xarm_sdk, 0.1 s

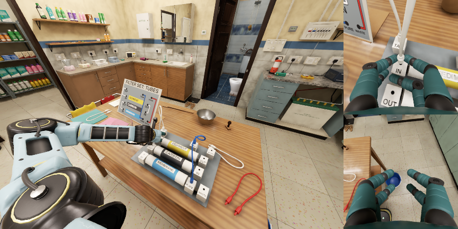R 538 -379 312, 67 -1 -74, -1 -100 0, 26, tips 18 -21 131, 19 21 131, -19 21 131, -19 -20 131. L 465 408 81, 65 25 -72, 35 -94 -1, 8, tips 19 12 130, 19 -12 130, -19 -35 131, -19 -16 115. Base. Head 37 34. Camera 123 53 570, 66 50 -57, 60 -80 0
right.set_servo_cartesian([538.1, -379.0, 311.6, 179.7, -42.0, -0.2])
right.set_gripper_position(195)
right.move_thumb(18.3, -21.0, 130.6)
right.move_index(18.6, 20.9, 130.8)
right.move_middle(-18.6, 20.7, 131.2)
right.move_ring(-18.6, -20.4, 131.1)
left.set_servo_cartesian([465.1, 408.0, 81.1, -179.4, -44.0, 20.1])
left.set_gripper_position(59)
left.move_thumb(18.9, 11.9, 130.2)
left.move_index(18.6, -12.1, 130.3)
left.move_middle(-18.6, -34.7, 131.2)
left.move_ring(-18.6, -16.3, 115.0)
base.move(0.0, 0.0, 0.0)
head.move(36.9, 34.4)

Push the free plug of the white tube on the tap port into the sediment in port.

right.set_servo_cartesian([538.1, -378.9, 311.7, 179.8, -42.0, -0.3])
right.move_index(18.6, 20.6, 130.8)
right.move_middle(-18.6, 20.3, 131.1)
right.move_ring(-18.6, -21.0, 131.2)
left.set_servo_cartesian([463.5, 407.4, 74.1, -179.3, -44.2, 20.0])
left.set_gripper_position(0)
left.move_thumb(18.9, -10.8, 118.6)
left.move_index(18.6, 25.2, 102.7)
left.move_middle(-18.6, -34.9, 131.1)
left.move_ring(-18.6, -16.5, 114.7)
base.move(0.1, 0.0, 0.0)
head.move(36.8, 34.5)
